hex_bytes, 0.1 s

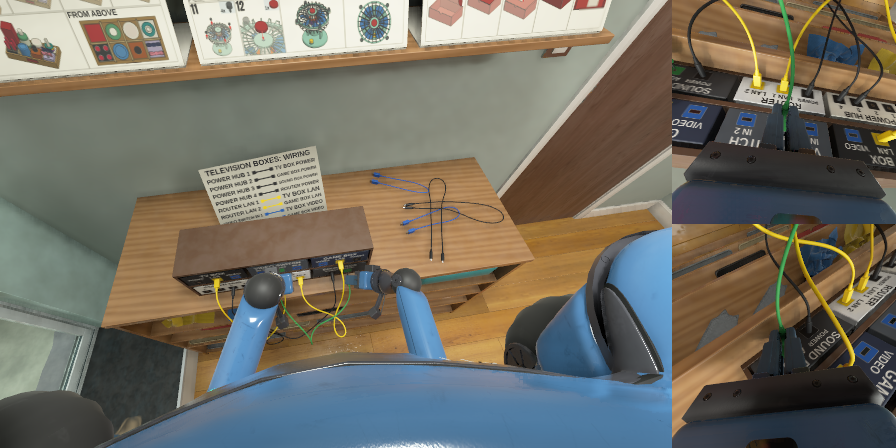R 50 833 304, -58 75 31, -81 -57 -13, 10. L -162 749 269, -7 91 42, -99 0 -16, 10. Base. Camera 873, 0 85 53, 100 0 0

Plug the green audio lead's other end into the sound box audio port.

7F97F98007FC8087F6FFF800800800800800800FFF800800800
